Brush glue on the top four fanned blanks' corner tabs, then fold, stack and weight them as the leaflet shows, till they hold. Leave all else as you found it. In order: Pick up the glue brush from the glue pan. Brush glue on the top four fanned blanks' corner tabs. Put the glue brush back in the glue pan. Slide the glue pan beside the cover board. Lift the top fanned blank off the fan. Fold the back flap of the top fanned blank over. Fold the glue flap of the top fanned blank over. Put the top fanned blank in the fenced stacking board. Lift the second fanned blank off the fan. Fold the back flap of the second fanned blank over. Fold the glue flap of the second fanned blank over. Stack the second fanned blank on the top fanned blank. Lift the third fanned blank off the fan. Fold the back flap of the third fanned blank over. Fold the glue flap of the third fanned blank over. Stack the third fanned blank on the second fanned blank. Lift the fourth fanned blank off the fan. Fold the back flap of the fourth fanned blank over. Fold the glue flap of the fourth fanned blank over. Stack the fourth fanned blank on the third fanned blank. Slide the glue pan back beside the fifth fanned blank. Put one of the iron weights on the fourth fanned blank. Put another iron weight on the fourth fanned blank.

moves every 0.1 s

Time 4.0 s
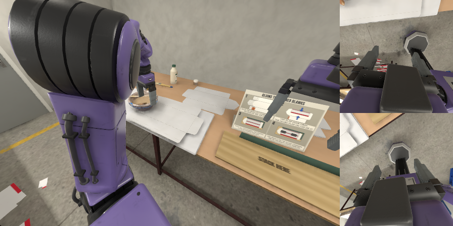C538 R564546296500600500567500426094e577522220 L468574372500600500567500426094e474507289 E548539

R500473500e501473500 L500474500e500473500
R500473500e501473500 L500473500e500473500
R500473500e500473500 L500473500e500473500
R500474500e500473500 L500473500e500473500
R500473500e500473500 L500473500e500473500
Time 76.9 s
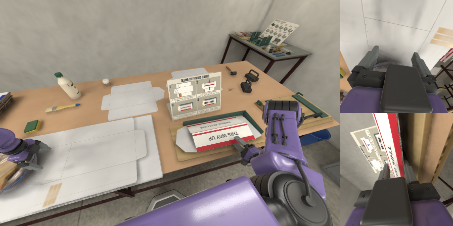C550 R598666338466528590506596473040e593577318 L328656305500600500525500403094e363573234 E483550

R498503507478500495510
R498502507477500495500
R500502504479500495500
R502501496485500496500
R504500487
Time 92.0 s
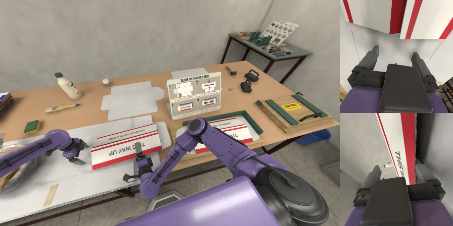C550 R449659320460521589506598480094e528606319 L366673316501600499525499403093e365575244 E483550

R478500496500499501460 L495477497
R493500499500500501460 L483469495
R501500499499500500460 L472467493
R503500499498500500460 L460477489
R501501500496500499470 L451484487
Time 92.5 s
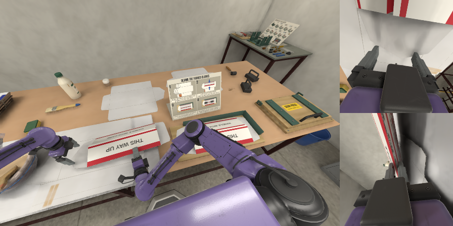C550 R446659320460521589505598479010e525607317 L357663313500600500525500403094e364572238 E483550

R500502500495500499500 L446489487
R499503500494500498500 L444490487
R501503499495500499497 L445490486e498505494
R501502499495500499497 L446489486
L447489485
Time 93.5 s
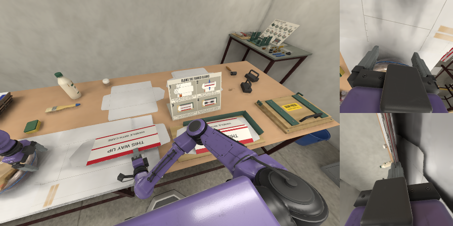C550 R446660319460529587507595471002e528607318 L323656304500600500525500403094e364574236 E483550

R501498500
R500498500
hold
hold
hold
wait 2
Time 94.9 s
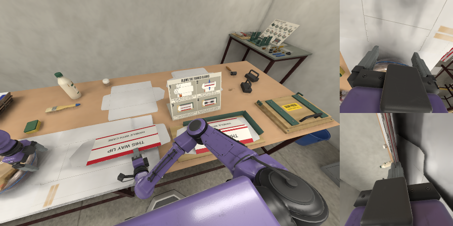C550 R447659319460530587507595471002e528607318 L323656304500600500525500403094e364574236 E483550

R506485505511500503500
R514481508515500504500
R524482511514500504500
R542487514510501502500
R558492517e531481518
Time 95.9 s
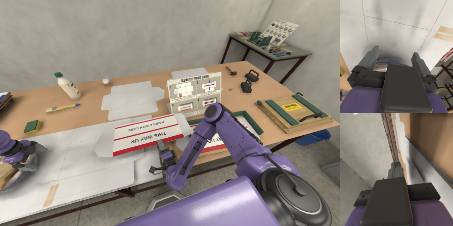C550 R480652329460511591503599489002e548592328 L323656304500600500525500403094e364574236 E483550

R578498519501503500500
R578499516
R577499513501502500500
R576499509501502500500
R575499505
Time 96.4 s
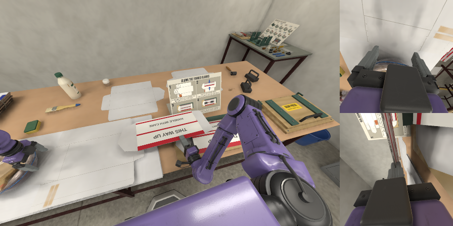C550 R515652336461510592503599490002e569581328 L323657304500600500525500403094e364574236 E483550

R574499501501502500500e541481489
R572500497e537484488
R572500494e534488487
R571500491
R571500490
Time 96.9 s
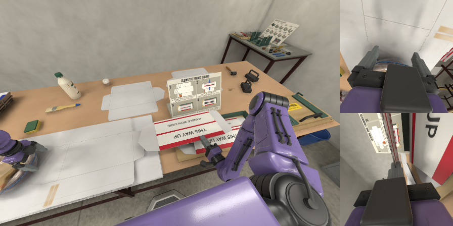C550 R545651335462510592502599490002e584574323 L323657304500600500525500403094e364574236 E483550

R571500489e539490477
R571500488e538490476
R571500488e533493477
R570500488e528494479
R566500489e528497476
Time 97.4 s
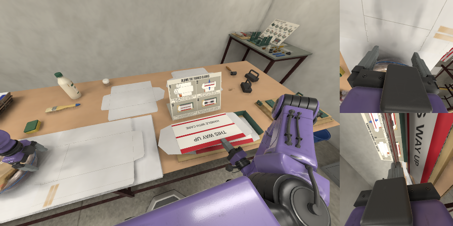C550 R574651330462510592502599490002e597569315 L323656304500600500525500403094e364574236 E483550

R547500492e522497481
R526500495
hold
R501500500
hold
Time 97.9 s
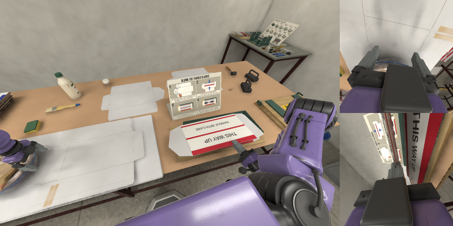C550 R586651328463510592503599490002e602569311 L323656304500600500525500403094e364574236 E483550

hold
R512504509499502500500
R524508518498503500500
R530514524497503499500
R527519523496502499500
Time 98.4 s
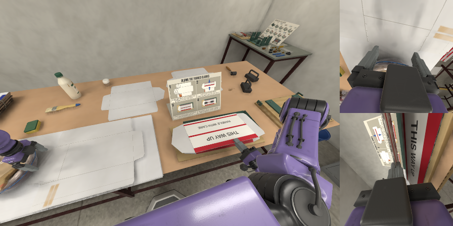C550 R592653333465512593503599488002e600570313 L323656304500600500525500403094e364574236 E483550

R520523518495502499500
R514526513495501499500
R508524509
R505520506
R503512503
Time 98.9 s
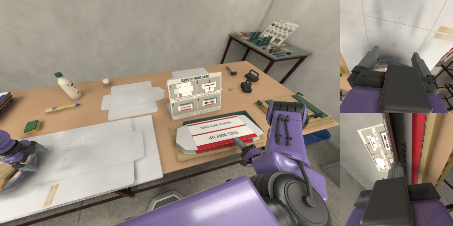C550 R598663338467517593504598483002e596578317 L323656304500600500525500403094e364574236 E483550

R501506501499500499518
hold
R500501501499500500500 L500500500
R500500501
R500500501499500500510
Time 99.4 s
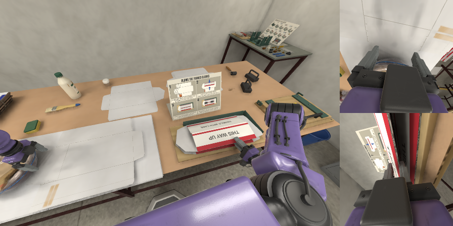C550 R598665338467518593504598482020e595579317 L323656304500600500525500403094e364574236 E483550

R499501502493500499500
R498502504485500497510
R498503505480500496500
R498502506478500495510
R499502506478500494500e440492523
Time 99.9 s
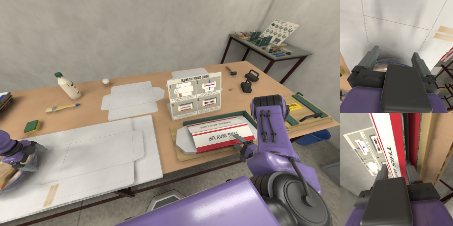C550 R598666340467537587508593464050e581576324 L323656304500600500525500403094e364574236 E483550

R500501504479500494500
R502501496485501496500
R503500487492501498500
R504496479
R502490476
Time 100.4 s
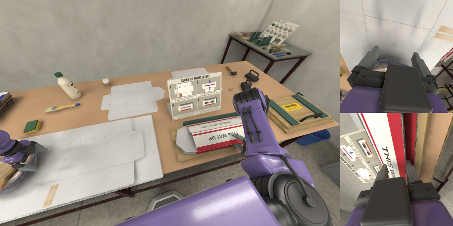C550 R598665337470555578512583446050e569574328 L323656304500600500525500403094e364574236 E483550

R497477477
R492468480
R491472488
R494484494
hold
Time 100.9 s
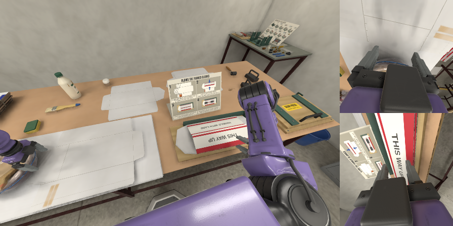C550 R596656330471555578512583446050e570566328 L323656304500600500525500403094e364574236 E483550

hold
hold
hold
R477488512509491505512 L500515500
R454477524517483510524 L501530500
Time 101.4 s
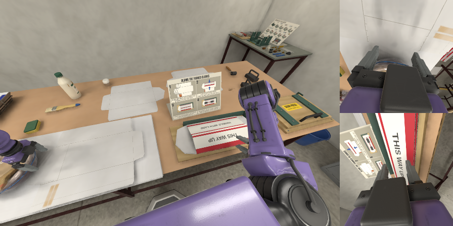C550 R596656330470555578512584446050e570565328 L323656304500600500525500403094e364574236 E483550

R435467535525476514500 L502541501
R430464537527474515512 L502542501
R430463536527473516500 L502534501
R430464534526474515507 L501526500
R429470532522475512500 L501518500
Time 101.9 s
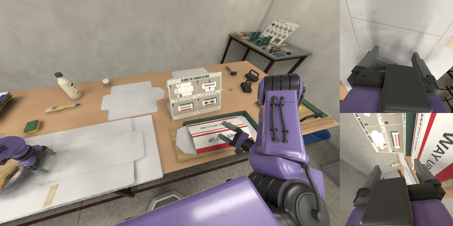C550 R567642345434515574505599484094e579555323 L324672304500600500525500403094e365579242 E483550

R427477531516478507500e479495506 L503515500
R423488530508481501500e451493513 L516511504
R419497530501484495500e425494515 L533508509
R416505529496486490500e409492509 L547508512e497495491
R415509529493488488500 L553508514
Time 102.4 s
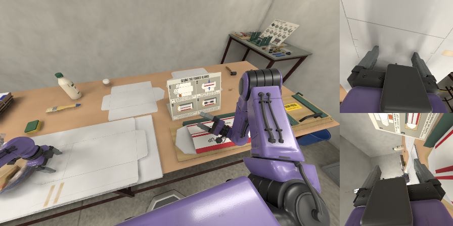C550 R536637358416506554506600498094e559553327 L331675307499600500525500403094e365579242 E483550

R416512528492489486500 L554508514
R418513529493490486500 L555508514
R422514528495490487500 L556508514
R426516529497489488500e454503485 L557508514
R432519529499489488500e471508491 L557508514
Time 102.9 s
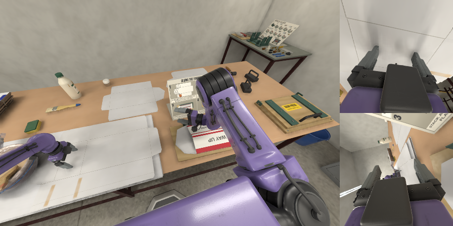C549 R503642370411525538524597493094e526553323 L352674312499600500525500403094e365576242 E483550

R437521530502488489500e488511498 L554508513
R443523530504488490500e490519501 L539508510
R445525529506488491500e494526504 L523508505
R448526529507488491500e496531505
R451525528507489491500e495534504
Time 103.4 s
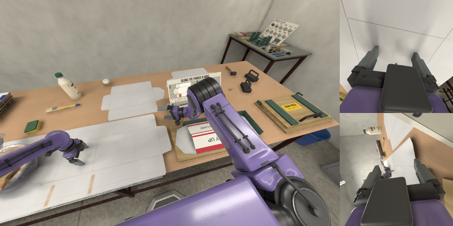C550 R478651381410536524538592504094e522561323 L366674315499600500525500403094e366574245 E483550

R465518521505492494500
R482510512503496496500
hold
L502508500
hold
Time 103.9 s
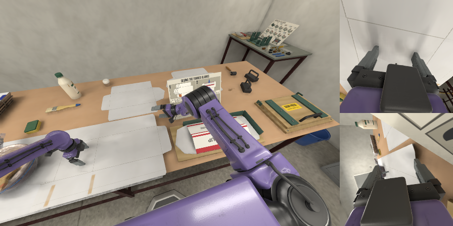C550 R470655386410540519542590511094e521568323 L366674315500600500525500403094e366574245 E483550

hold
hold
hold
R498502503
R498503504
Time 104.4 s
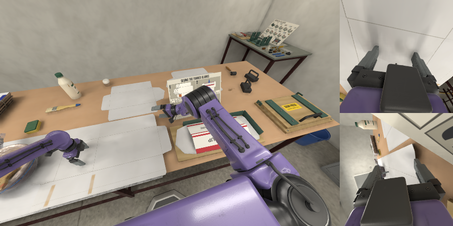C550 R470655386410540519543590511094e521568323 L366674315500600500525500403094e366574245 E483550

hold
hold
hold
R494515499
R488528497
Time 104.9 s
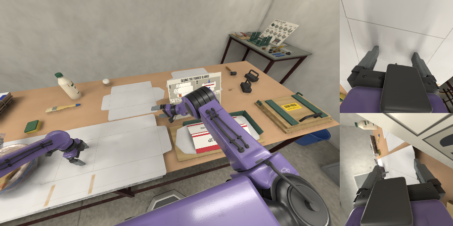C550 R469656387410540519543590511094e521569324 L366674316500600500525500403094e366574245 E483550

R482531495
R478522495
R476511495e497509499
R475505494e498504500
R482502496e502500502
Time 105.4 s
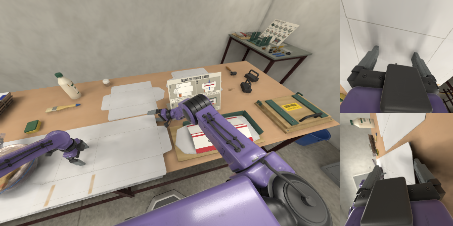C550 R462665384410540519542590511094e520577323 L366674316500600500525500403094e366574245 E483550

R489499498e501497501
R492489498499499502500e499491500
R491476497498498504500
R491464491496495507500
R493459484494492510500
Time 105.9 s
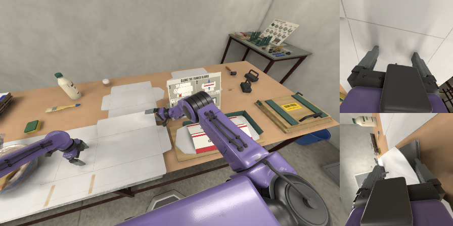C550 R458659382409538517540591511094e519572323 L366674315500600500526500403094e365574245 E483550

R497460474492489512500
R502465467492488513500
R508475460493488511500
R512486457494489509500
R512499455495491506500
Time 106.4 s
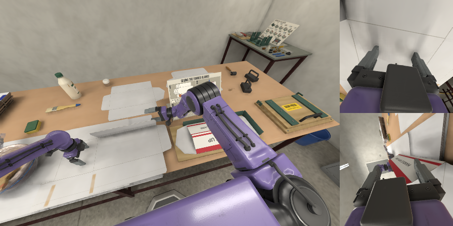C550 R460646369403524500524597507094e522563323 L366674316500600500525500403094e366574245 E483550

R510510456497493504500
R508521460
R506529465
R504534473
R503533481499499500500
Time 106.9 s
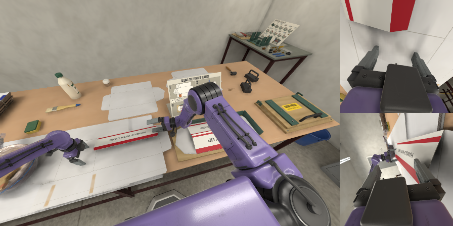C550 R464654353402521494520598506093e523565324 L366674316500600500525500403094e366574245 E483550

R501524489
R502512494
R514495493
R527483487
R537479476501503500500
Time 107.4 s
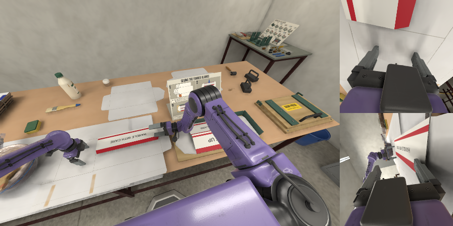C550 R466658348402520493520598506094e525566325 L366674316500600500525500403094e366574245 E483550

R539483465501506499500
R537491452502510499500
R534498442503512498500
R533504435504514498500
R531507433504515498500
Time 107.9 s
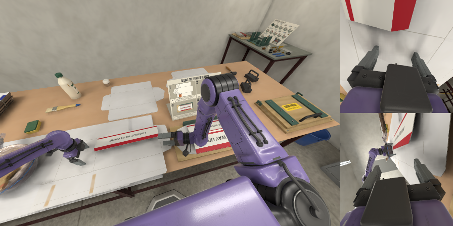C550 R483653328403522508523597506094e534557326 L366674316500600500525500403094e366575245 E483550

R527512436503513499500
R519517442502509499500
R510524451501505499500
R500527460
R489523472
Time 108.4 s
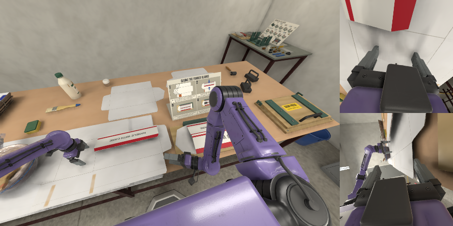C550 R491660305405523522525597507094e545572330 L366674316500600500525500403094e365575245 E483550

R480515483
R475508490
R474504494
R481501496
R488498498
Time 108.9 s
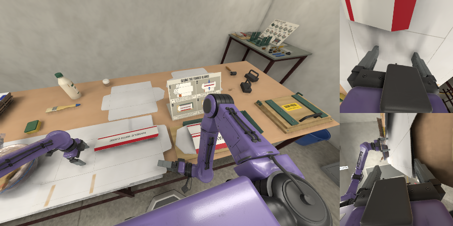C550 R483664299405523521525597507094e540579330 L366674316500600500525500403094e366574245 E483550

R492488500500500500500
R489477502500500501500
R486466508
R484462514499500502500
R484463524499499503500
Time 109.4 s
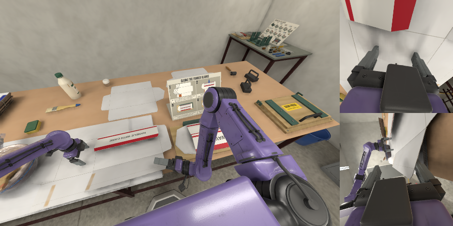C550 R479655301405523522525597506094e539569329 L366674316500600500525500403094e365575245 E483550

R484467532
R486476540500500503500
R487485544
R486497546500500502500
R486507546
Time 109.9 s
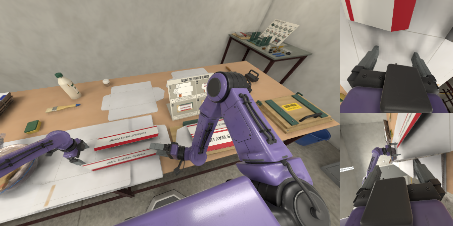C550 R473646316404519521521598506094e538555327 L366674316500600500525500403094e366575245 E483550

R486519543500500501500
R488528538
R490534530
R493534522
R496525513
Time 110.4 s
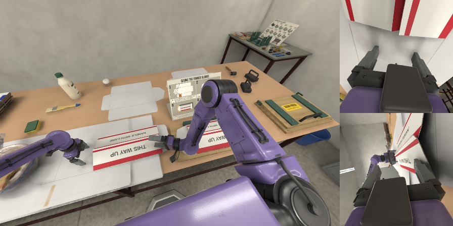C550 R469656330404518520519598506093e535564328 L366674316500600500525500403094e366574245 E483550

R499512505500502499500
R505494493501507499500
R511481483502513500500e510488501
R516477477502518501500e514493502
R517481477501522501500
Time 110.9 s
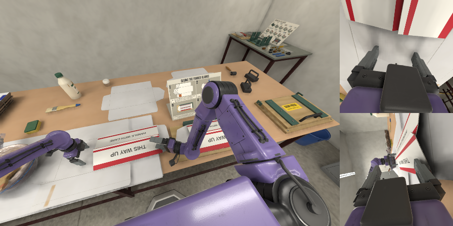C550 R472654327407517532520598505094e537564328 L366674316500600500525500403094e366574245 E483550

R515491479498525502500
R514501482496528503500
R514507485495530504500
R515510486495531504500
R516510485494531503500
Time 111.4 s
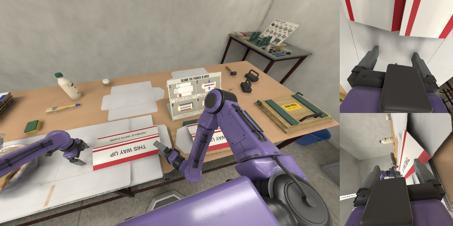C550 R478653319425516564516599493094e542577330 L366674316500600500525500403094e365574245 E483550

R516510484494531503500
R516510483494530503500e507560488
R515511484495529503500e519566483
R512509489496521502500e522552485
hold
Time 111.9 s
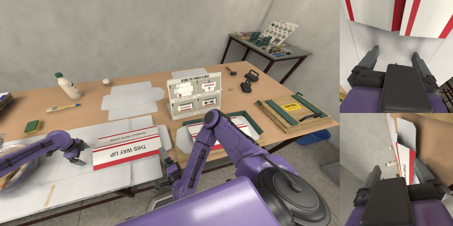C550 R485657313457520588506598481094e546602325 L366674316500600500525500403094e366574245 E483550

hold
hold
hold
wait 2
R498500501
R498499500
